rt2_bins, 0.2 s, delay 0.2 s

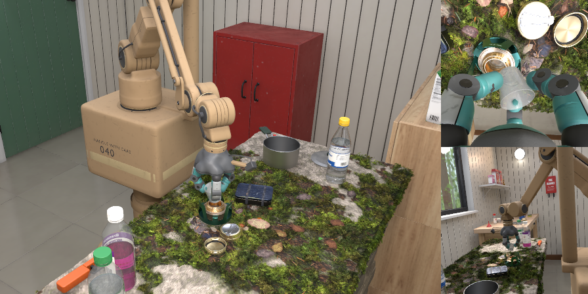R 332 513 909, 1 -1 -100, 94 -35 2, 36, tips 0 -27 119, 24 14 119, -26 15 119. Camera 1204 1071 1550, -76 -47 -45, -54 84 2

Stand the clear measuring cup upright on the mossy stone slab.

0 145 127 128 123 108 149 214 128 128 128 128 128 128 128 128 128
